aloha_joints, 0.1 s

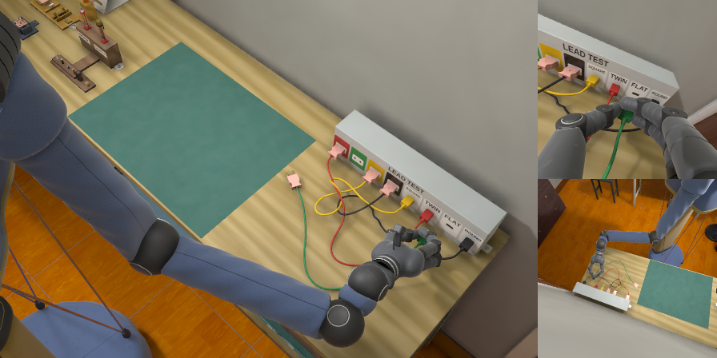R joints 0 15 117 87 -77 -37 81, 95 -1019 93, 62 -62 -48, -56 -78 28, 5, tips 0 -20 177, 15 -2 169, -15 16 176. Torso joints 895. Base. Camera -529 -654 1261, 56 -1 -83, -2 -100 0
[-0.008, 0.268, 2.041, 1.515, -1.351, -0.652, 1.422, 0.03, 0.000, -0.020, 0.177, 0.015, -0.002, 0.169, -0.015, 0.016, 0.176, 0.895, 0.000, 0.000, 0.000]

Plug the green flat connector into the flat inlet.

[-0.096, 0.316, 1.950, 1.392, -1.290, -0.565, 1.400, 0.00, 0.000, -0.006, 0.172, 0.015, -0.002, 0.169, -0.015, -0.002, 0.168, 0.895, 0.000, 0.000, 0.000]
